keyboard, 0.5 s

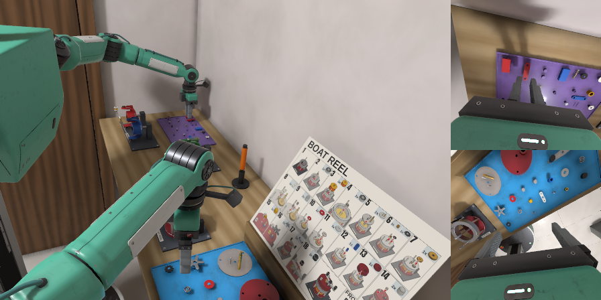R -42 537 507, 0 100 0, 6 0 -100, 110. L -129 689 1502, -1 100 -1, 42 -1 -91, 18. Base. Camera 1536, 4 50 86, 100 -8 0

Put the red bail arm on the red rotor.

L> d8 f4 w4
